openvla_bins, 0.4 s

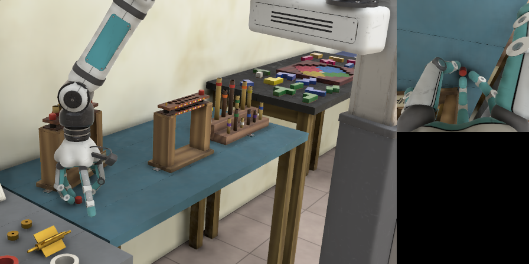R -286 152 1266, -5 94 34, -99 0 -14, 25, tips 0 -21 147, 113 -36 129, 12 17 147, -12 17 147, -112 -36 129. Base. Camera 1223, 5 -94 -34

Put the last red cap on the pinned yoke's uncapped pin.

128 130 129 128 128 128 0 128 133 128 128 128 128 124 123 128 131 123 128 128 128 128 128 128 128
